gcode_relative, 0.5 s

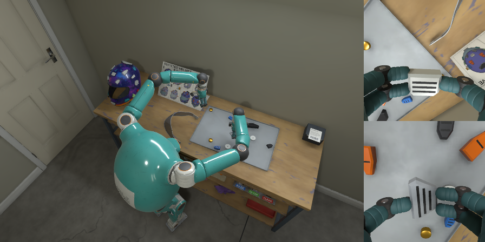R 584 -178 892, 0 0 -100, -72 -69 0, 28, tips 0 -24 129, 12 21 130, -12 21 130. L 567 115 1019, 1 2 -100, 47 88 2, 32, tips 0 25 129, 12 -24 130, -12 -24 130. Base. Camera -276 -587 2211, 42 46 -79, 70 -72 -5

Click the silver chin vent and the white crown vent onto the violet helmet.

T1 G91 G1 X-0.3 Y-17.2 Z13.9 A0.0 B0.0 C0.0 S13.1
T2 G91 G1 X-9.8 Y19.1 Z49.3 A-1.0 B0.0 C-0.6 S17.9
